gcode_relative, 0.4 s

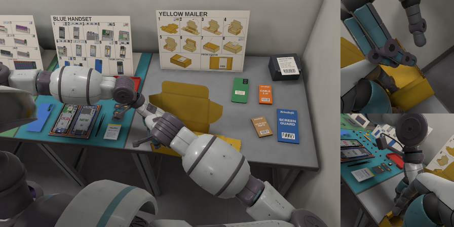R 491 -61 117, -6 10 -99, 85 52 0, 23, tips 21 36 153, 30 80 155, 5 80 155. L 583 -29 30, 0 3 -100, -5 100 3, 3, tips 22 -47 152, 32 -70 154, 6 -71 153. Base. Camera 22 -358 986, 55 25 -79, 29 -95 -10

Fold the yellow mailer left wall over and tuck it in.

T1 G91 G1 X1.5 Y26.8 Z-13.1 A0.4 B0.3 C-6.4 S23.5
T2 G91 G1 X0.0 Y0.0 Z0.0 A0.0 B0.0 C0.0 S0.0
